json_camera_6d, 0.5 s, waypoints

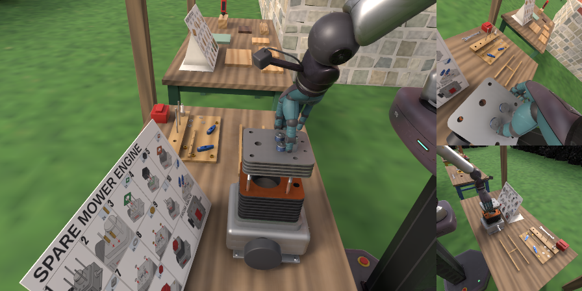R 143 -16 622, -8 92 39, -2 -39 92, 72, tips 15 7 126, 21 95 126, 4 94 126, -13 92 121, -28 92 108. Base. Camera 628, 3 -81 -59
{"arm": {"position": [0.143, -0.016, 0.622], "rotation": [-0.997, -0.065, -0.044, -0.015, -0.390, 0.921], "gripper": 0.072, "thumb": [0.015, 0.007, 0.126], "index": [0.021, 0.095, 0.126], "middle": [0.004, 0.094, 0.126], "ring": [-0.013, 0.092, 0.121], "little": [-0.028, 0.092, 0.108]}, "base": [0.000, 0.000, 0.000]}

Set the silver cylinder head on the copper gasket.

{"arm": {"position": [0.142, -0.010, 0.628], "rotation": [-0.996, -0.072, -0.048, -0.016, -0.387, 0.922], "gripper": 0.057, "thumb": [0.017, 0.047, 0.119], "index": [0.021, 0.071, 0.126], "middle": [0.004, 0.080, 0.125], "ring": [-0.012, 0.085, 0.121], "little": [-0.028, 0.092, 0.108]}, "base": [0.000, 0.000, 0.000]}
